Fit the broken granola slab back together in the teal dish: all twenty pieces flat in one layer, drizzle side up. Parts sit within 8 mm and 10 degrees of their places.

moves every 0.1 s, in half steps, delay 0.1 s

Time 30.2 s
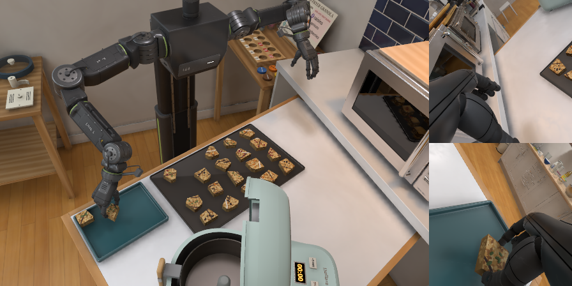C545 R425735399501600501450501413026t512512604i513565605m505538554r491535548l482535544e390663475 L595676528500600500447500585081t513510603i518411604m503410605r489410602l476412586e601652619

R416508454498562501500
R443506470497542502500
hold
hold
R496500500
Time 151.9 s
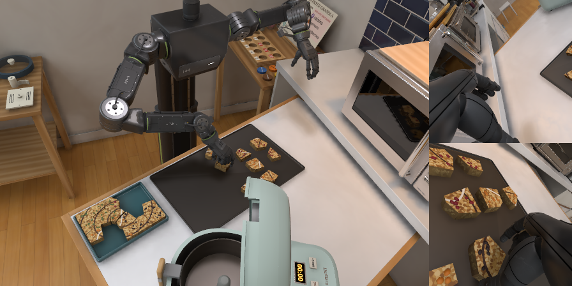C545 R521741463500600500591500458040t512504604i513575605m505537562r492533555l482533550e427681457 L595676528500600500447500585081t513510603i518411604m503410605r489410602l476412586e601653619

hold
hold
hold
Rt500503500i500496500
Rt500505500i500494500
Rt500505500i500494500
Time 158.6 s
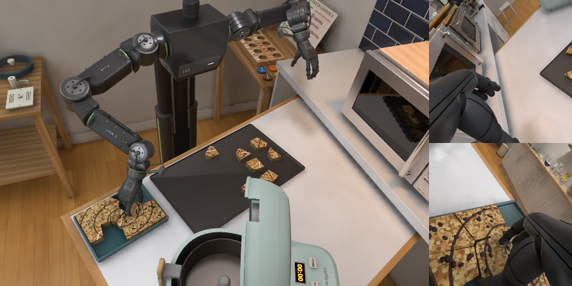C545 R445741408503600497456499410037t511505605i512571605m505538554r491535548l482535544e395672471 L595676528500600500447500585081t513510603i518411604m503410605r489410602l476412586e601653619

R501492502t500501500
R501478502
R507466508500498500500i500501500m500500502r500500501l500500501
R519456517501494502500t501500500m500499504l500498502
R540460532501488502500t501500500m500500505r500499505l501498503
R563468549501480502500m500500505l500499502e510490489
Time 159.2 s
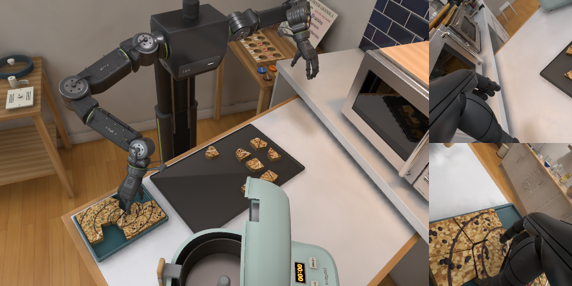C545 R446737408503600498456499410037t511505605i512573605m505537556r491535549l482534545e394671471 L595676528500600500447500585081t513510603i518411604m503410605r489410602l476412586e601653619

R588480567500474500500m500500504r500500503l500500502e520496483
R608488583500468500500r500500502e530498476
R623492593500464500500r500500502l501500501e546488464
R629494598503460501500m500500501l501500501e565470453
R630494600503460501500r500500502l500500501e584458446
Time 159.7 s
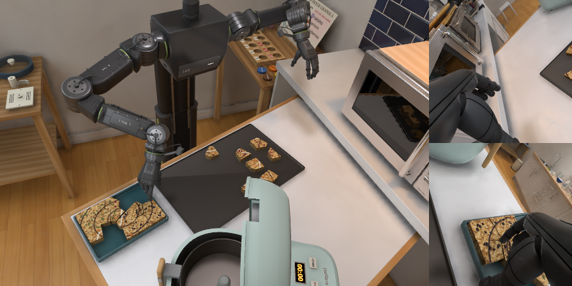C545 R461732419502600498470499405037t512505605i512573605m505537562r491534553l482533548e398670468 L595676528500600500447500585081t513510603i518411604m503410605r489410602l476412586e601653619

R630496600501460502500l500500501e600456444
R630498600501460502500l500500502e612458446
R630500600501460502500e627460452 Le500500500
R631502602503460501500e645450459
R631504602503460501500e663434470
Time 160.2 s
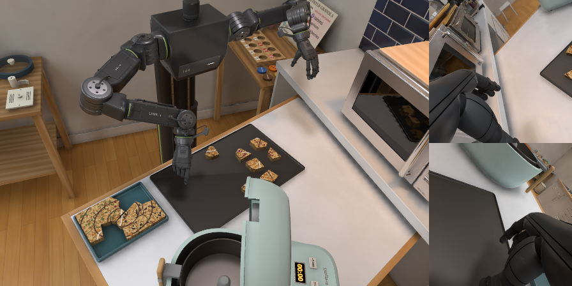C545 R490732440502600499500499400037t512505605i512573605m505537562r491534556l482533550e418662457 L595676528500600500447500585081t513510603i518411604m503410605r489410602l476412586e601653619

R630506600501460502500e668436483
R630508600501460502500e674442501
R629510598501460502500e666464515
R628512601501460502500e652486523
R623512595500462500500e632504527
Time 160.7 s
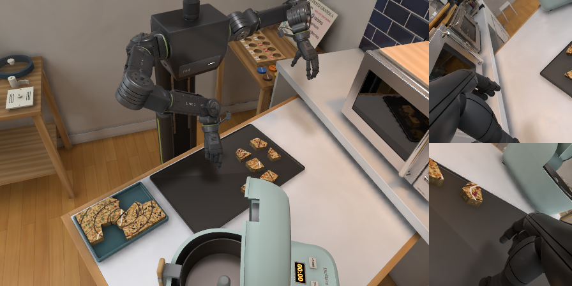C545 R517734460501600500527500404037t512505605i512573605m505537562r491534556l482533550e451651454 L595676528500600500447500585081t513510603i518411604m503410605r489410602l476412586e601653619

R611512588500464500500e616516532
R594512575502470499500e592518530
R571512558502476499500
R548508539502484499500
R525504523
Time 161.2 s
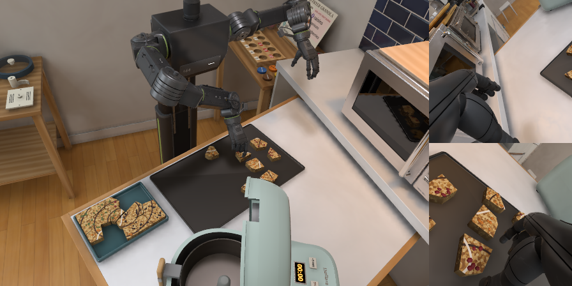C545 R539736476499600500548500412037t512505605i512573605m505537562r491534556l482533550e474653460 L595676528500600500447500585081t513510603i518411604m503410605r489410602l476412586e601653619

hold
R500500504499498498500
R498500501
hold
hold
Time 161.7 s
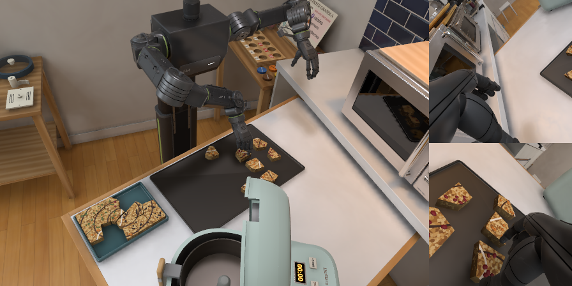C545 R542737479500600500552500414037t512505605i512573605m505537562r491534556l482533550e477654461 L595676528500600500447500585081t513510603i518411604m503410605r489410602l476412586e601653619

R497510499t500499500i500501500
R495522499
R495534499
R495536499
R497528499
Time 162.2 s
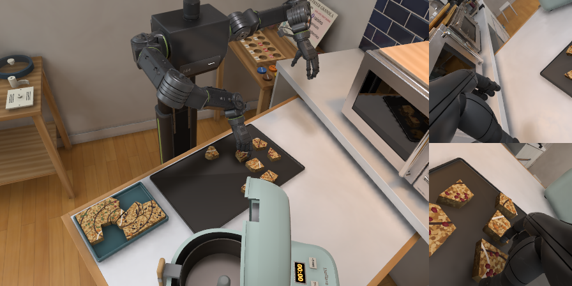C545 R542739479500600500552500414038t512505605i512574605m505537562r491534556l482533550e477656461 L595676528500600500447500585081t513510603i518411604m503410605r489410602l476412586e601653619

hold
hold
hold
R496498500
hold
Rt500502500i500497500
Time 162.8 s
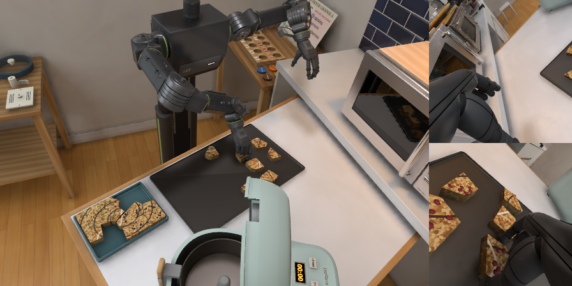C545 R542744479500600500552500414038t512505605i512574605m505537562r491534556l482533550e477659461 L595676528500600500447500585081t513510603i518411604m503410605r489410602l476412586e601653619

Rt500504500i500495500
Ri500495500
Rt500503500i500495500
Rt500503500i500495500
Ri501500500
Rt501503500i501496500r500500499l500500499
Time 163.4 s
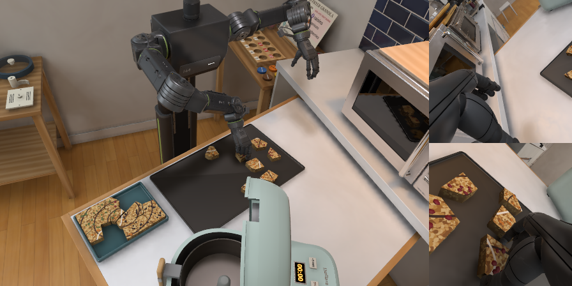C545 R542743479500600500552500414032t512508605i512568605m505537562r491534556l482533550e477659461 L595676528500600500447500585081t513510603i518411604m503410605r489410602l476412586e601653619

Rt501507500i501492500m500500497r500500497l501500498
R498496501t501506500
R498480501t500508499i500492499l501500498e501482502
R496464500i500492499m500500497r500500498l500500498
R482450492500492500500r500500498
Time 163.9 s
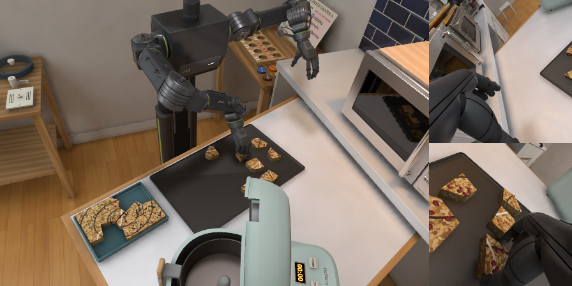C545 R542743479500600500552500414030t513509605i513567606m505537560r492534553l482533548e477659461 L595676528500600500447500585081t513510603i518411604m503410605r489410602l476412586e601653619

R464450482500484500500m500500497r500500498l500500498
R439460466500472500500e414456471
R415474450502460499500t501508500m500500498r500500498l501501498
R390484434502448499500e326490463
R372490424502438499500e278524472
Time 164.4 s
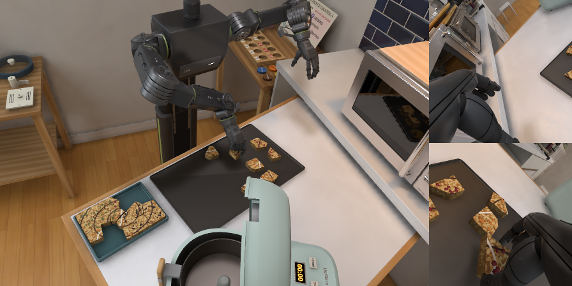C545 R533734473500600500565500424030t512509604i512567605m505537556r492534550l482534545e465650457 L595676528500600500447500585081t513510603i518411604m503410605r489410602l476412586e601653619

R360492419500434500500e256540494
R356494415500430500500t500508499m500500499r500501499l500501499e261542523
R353496414500430500500e283530548
R356498415500430500500e322514560
R366498416499434498500e361502560
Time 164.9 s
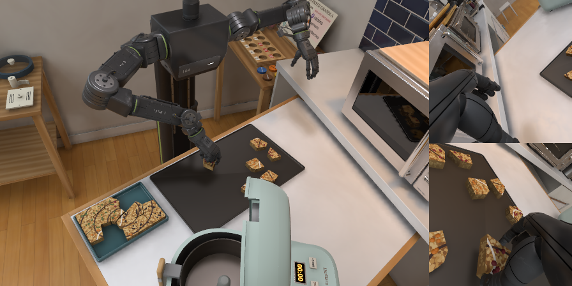C545 R505734456498600501592502461030t513509604i512567605m506537554r492534549l482535544e421656457 L595676528500600500447500585081t513510603i518411604m503410605r489410602l476412586e601653619

R377498419498438497500r500501499e396516556
R379500420498440497500e415532549
R374502418499436498500e436534542
R366502416501432497500
R360504415501428497500
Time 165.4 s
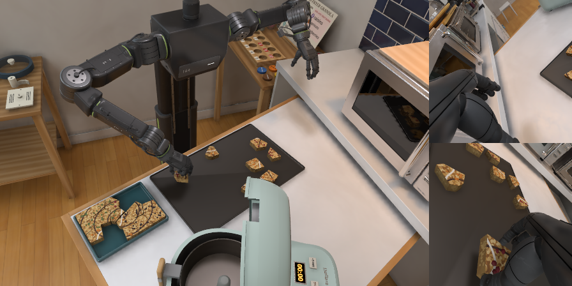C545 R482734442498600499600502498030t513509604i512567605m506537554r492535548l482535544e398660468 L595676528500600500447500585081t513510603i518411604m503410605r489410602l476412586e601653619

R366504421502430496500
R379504427501436497500
R400504440502446499500
R422506453500458500500
R448504470501470502500
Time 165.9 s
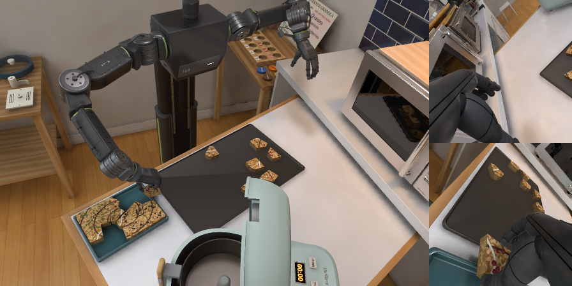C545 R457736426501600499591500541030t513509604i512567605m506537554r492535548l482535544e396664469 L595676528500600500447500585081t513510603i518411604m503410605r489410602l476412586e601653619

R470502485
hold
hold
hold
hold
R501502502502498499500
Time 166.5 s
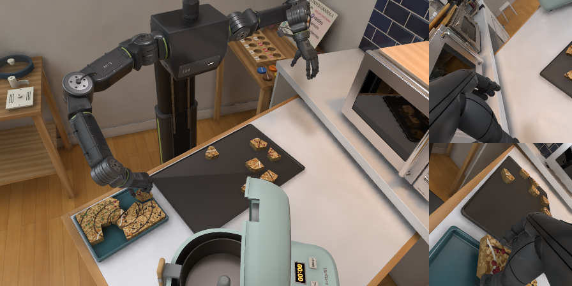C545 R450736421500600500585500553030t513509604i512567605m506537554r492535548l482535544e399665467 L595676528500600500447500585081t513510603i518411604m503410605r489410602l476412586e601653619

R501506502501496497500
R501512502t499508500i501492499
R498516501
R496514500e511498491
R492510498e509496495
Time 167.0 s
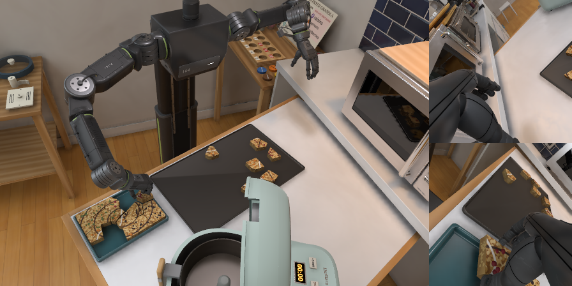C545 R450738421501600500584499554030t512509604i512566605m506537554r492535548l482535544e400665466 L595676528500600500447500585081t513510603i518411604m503410605r489410602l476412586e601653619

R493508500500500500500e507498496
R496512500
R501510502
R506508499
hold
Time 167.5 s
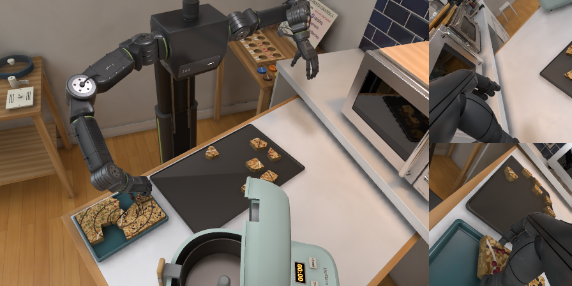C545 R449741421501600501584499554030t511509605i512566605m506537554r492535548l482535544e401666465 L595676528500600500447500585081t513510603i518411604m503410605r489410602l476412586e601653619

hold
hold
hold
Rt500504500i500497500
Rt499500500i500500501
Rt500499500i500501500
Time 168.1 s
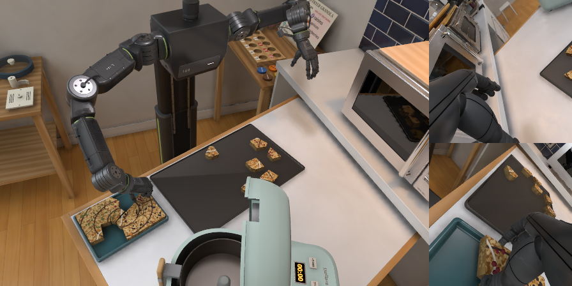C545 R450741420501600501584499554031t512508605i512567605m506537554r492535548l482535544e402666465 L595676528500600500447500585081t513510603i518411604m503410605r489410602l476412586e601653619

Rt500498500i500501500
Rt500498500i500502499
Rt500497500i500503500
Rt500496500i500503500
hold
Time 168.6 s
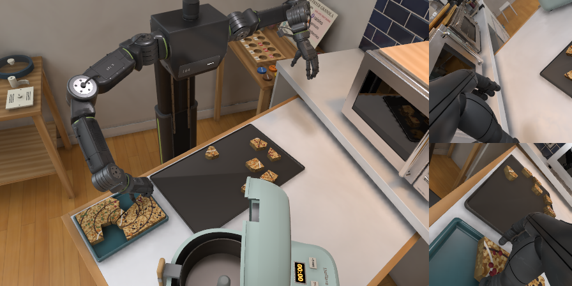C545 R450741420501600501584499554037t512505605i512570605m506537554r492535548l482535544e402666465 L595676528500600500447500585081t513510603i518411604m503410605r489410602l476412586e601653619

Rt500499500i500503500m500500502r500500501l500500501
Rt500501500m500500505l500498502
R501492502t501502500m500500505r500499505l500498505
R501478502m500500505
R507466508500498500500
R519456517499494498500m500500502r500500502
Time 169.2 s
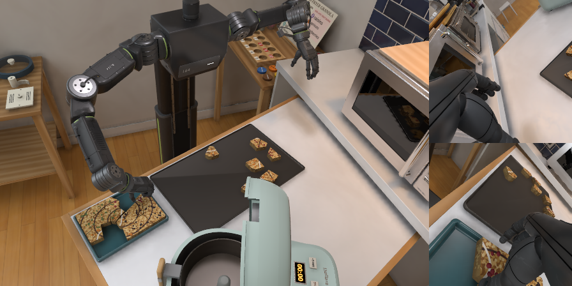C545 R450740420501600501584499554038t512505605i512573605m506537560r492534553l482533548e402666465 L595676528500600500447500585081t513510603i518411604m503410605r489410602l476412586e601653619

R541458531499486498500r500500502l500500501
R565468548496476498500m500500501l500500501
R590480563496466498500
R610488577495458496500e534490478
R625490587495454496500e548488472
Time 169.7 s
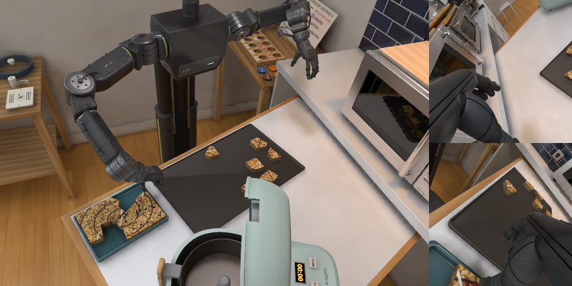C545 R461733428502600499576499565037t512505605i512573605m505537562r492534555l482533550e401663465 L595676528500600500447500585081t513510603i518411604m503410605r489410602l476412586e601653619

R631492593495450496500r500499501e563490465
R634494595496450493500e576494463
R634496595496450493500e591496461
R634496595498450492500e602498461
R633498596498448492500e613500464
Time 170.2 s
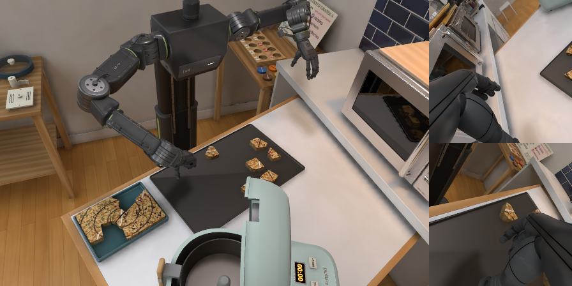C545 R485732443506600497553500585037t512505605i512573605m505537562r492533556l482533550e413661459 L595676528500600500447500585081t513510603i518411604m503410605r489410602l476412586e601653619

R633500596498448492500
R634502595498450492500
R634504595498450492500e638514487
R633504594499450491500e644514497
R633508594499450491500e653520508
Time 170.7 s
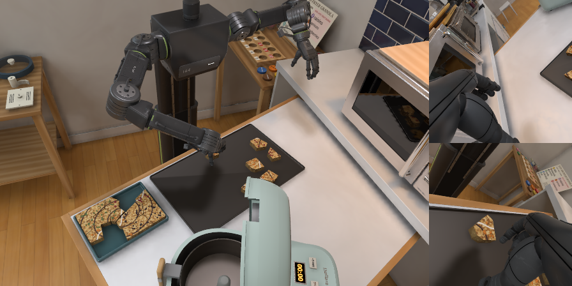C545 R514733464511599498517500599037t512505605i512573605m505537562r492533556l482533550e437662453 L595676528500600500447500585081t513510603i518411604m503410605r489410602l476412586e601653619

R633508594499450491500e654526522
R633510594499450491500e660528536
R633510594501450490500e657530552
R627512591501452490500e651530565
R615512581501456490500e637532573
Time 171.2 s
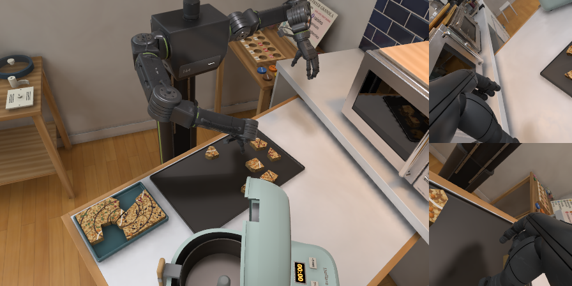C545 R541735482516599504482499598037t512505605i512573605m505537562r492533556l482533550e468667458 L595676528500600500447500585081t513510603i518411604m503410605r489410602l476412586e601653619

R596510569500462493500e618528575
R572510553500472493500e591526565
R546508536500482496500e563524549
R524504518
R507502508499496498500
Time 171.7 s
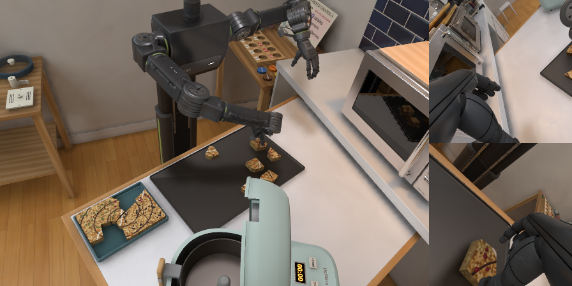C545 R558737494518598508461499592037t512505605i512573605m505537562r492533556l482533550e491672471 L595676528500600500447500585081t513510603i518411604m503410605r489410602l476412586e601653619

R501500502
hold
hold
R497498502
R496504500t500496500i500504500
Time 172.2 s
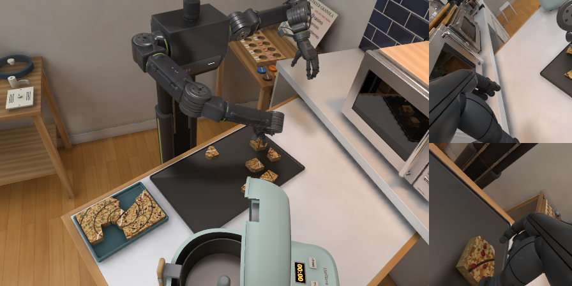C545 R559737494519598508460500592037t512505605i512573605m505537562r492533556l482533550e492673472 L595676528500600500447500585081t513510603i518411604m503410605r489410602l476412586e601653619

R493516500
R493528500
R493536500
R496532500e504532511
hold
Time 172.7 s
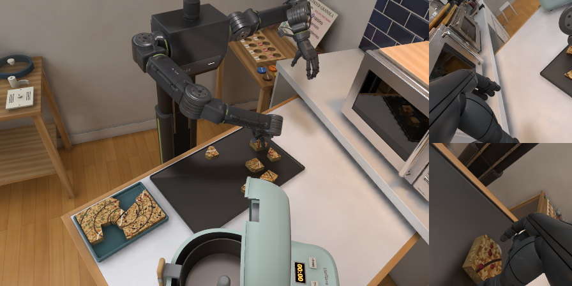C545 R559741494519598508460500592043t512501605i512577605m505537562r492533556l482533550e492676473 L595676528500600500447500585081t513510603i518411604m503410605r489410602l476412586e601653619

hold
R497502502
hold
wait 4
R494498501
R493498500
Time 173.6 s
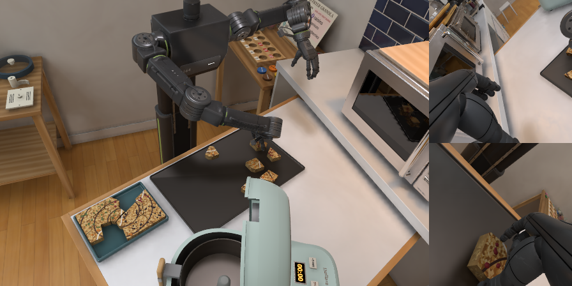C545 R559744494519598508460500592044t512501605i512577605m505537562r492533556l482533550e492678474 L595676528500600500447500585081t513510603i518411604m503410605r489410602l476412586e601653619

hold
hold
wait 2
Rt500504500i500496500
hold
Rt500504500i500496500
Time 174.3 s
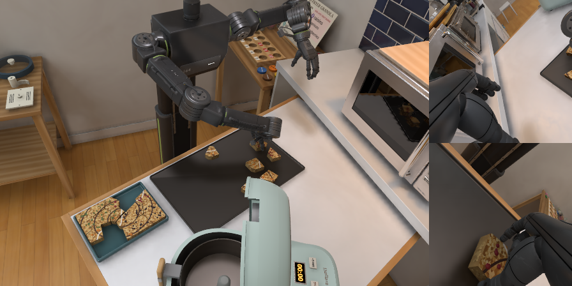C545 R559744494519598508460500592041t512503605i512575605m505537562r492533556l482533550e492678473 L595676528500600500447500585081t513510603i518411604m503410605r489410602l476412586e601653619

Rt500504500i500496500
Ri500496500
Rt500503500i500496500
Rt500501500i500498500
Rt501505500i501494500m500500499r500501498l500500499
R497488502t501507500i501493500m500500497r500500497l501500498
R497470502t500508500i501492500
R489456497499502498500t500508500m500500497r500500498l501501498e490468483
R475448489500506500500m500500497r500500498l500500498e476452470
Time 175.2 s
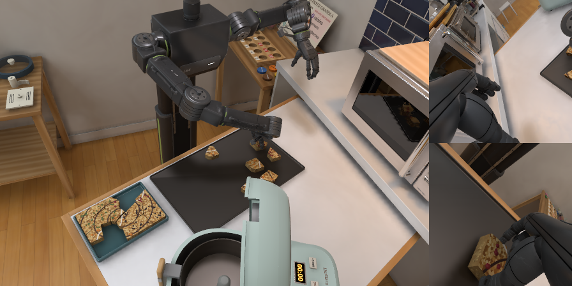C545 R559743494519598508460500592034t513507605i513570606m505537560r492534554l482533548e492678473 L595676528500600500447500585081t513510603i518411604m503410605r489410602l476412586e601653619

R452454477500516500500r500500498l500500498e444448452
R425468463500526500500m500500497r500500498l500500498e417458437
R400480447502536499500e384466429
R377488435502542499500m500500498r500501498e352474429
R360490426503548501500e329486437
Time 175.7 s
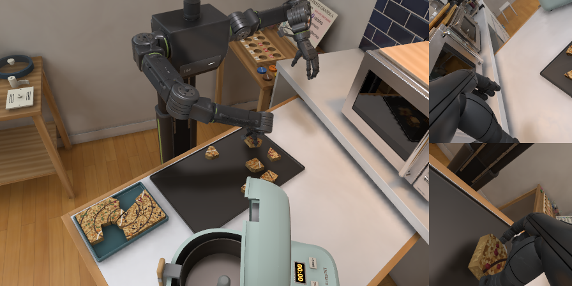C545 R549735489520598505471501596034t513507605i513570606m506537556r492534551l482533545e480669463 L595676528499600500447500585081t513510603i518411604m503410605r489410602l476412586e601653619

R352494424503552501500e317488452
R349494424503552501500e318488469
R349496424501554502500r499501499l500501499e319484487
R352496424501554502500e326486504
R351498423501554502500e331490520
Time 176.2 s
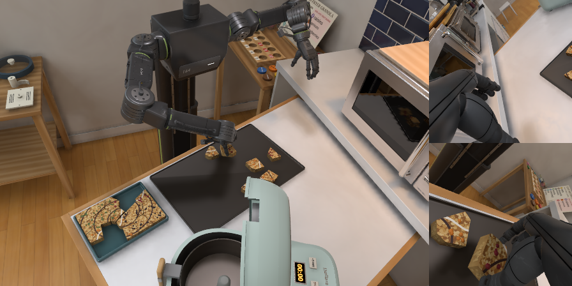C545 R522733473521598499505500600034t513507605i513570606m506537555r492535549l482534545e445665453 L595676528500600500447500585081t513510603i518411604m503410605r489410602l476412586e601653619

R351498423501552502500e333494535
R351500423501552502500e343496548
R351502423501554502500e355496557
R352504422500554500500e369498565
R354506423500554500500
